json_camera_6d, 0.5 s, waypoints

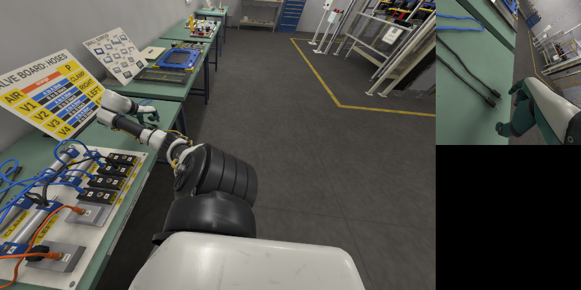R -340 -107 772, 15 70 70, 40 -69 61, 47, tips 15 4 123, 15 89 125, 6 44 74, -10 40 66, -22 39 60. Base. Head -85 49. Camera 577, 4 -65 -76
{"arm": {"position": [-0.340, -0.107, 0.772], "rotation": [-0.906, -0.185, 0.381, 0.396, -0.689, 0.607], "gripper": 0.047, "thumb": [0.015, 0.004, 0.123], "index": [0.015, 0.089, 0.125], "middle": [0.006, 0.044, 0.074], "ring": [-0.010, 0.040, 0.066], "little": [-0.022, 0.039, 0.060]}, "base": [0.000, 0.000, 0.000], "head": [-1.482, 0.853]}

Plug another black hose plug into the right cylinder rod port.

{"arm": {"position": [-0.381, -0.087, 0.778], "rotation": [-0.903, -0.191, 0.386, 0.404, -0.684, 0.607], "gripper": 0.047, "thumb": [0.016, 0.004, 0.123], "index": [0.015, 0.089, 0.125], "middle": [0.006, 0.043, 0.074], "ring": [-0.010, 0.040, 0.066], "little": [-0.022, 0.039, 0.060]}, "base": [0.000, 0.000, 0.000], "head": [-1.481, 0.853]}
